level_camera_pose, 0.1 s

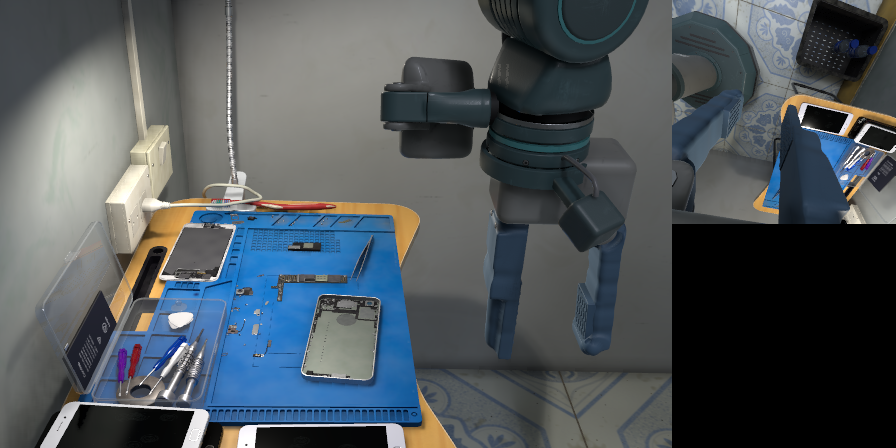R 130 329 443, 0 100 0, -100 0 4, 48. Camera 527, 0 47 88, 100 -1 0
R533582361500600500400500504048

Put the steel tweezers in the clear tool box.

R529587375500600500400500506017
